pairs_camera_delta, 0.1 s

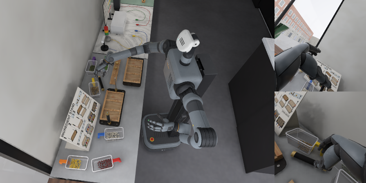R -351 -147 1712, -8 79 60, -93 15 -33, 37, tips 17 20 123, 26 74 125, 6 74 125, -13 40 67. L 116 182 1204, -80 -45 39, 55 -32 77, 96, tips 17 13 122, 29 -106 123, 6 -107 125, -18 -107 121. Base. Camera 1462, 5 -54 -84

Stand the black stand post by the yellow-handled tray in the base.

R: position x=-2 y=+5 z=+9 rotation rx=-0.3 ry=+0.6 rz=+0.6 grip=+1 thumb thumb_x=+0 thumb_y=+0 thumb_z=+0 index index_x=+0 index_y=-1 index_z=+0 middle middle_x=+0 middle_y=+0 middle_z=+0 ring ring_x=+0 ring_y=+0 ring_z=+0 | L: position x=+0 y=+0 z=+0 thumb thumb_x=+0 thumb_y=+0 thumb_z=+0 middle middle_x=+0 middle_y=+0 middle_z=+0 | base forward=+0 left=+0 turn_left=+0.0
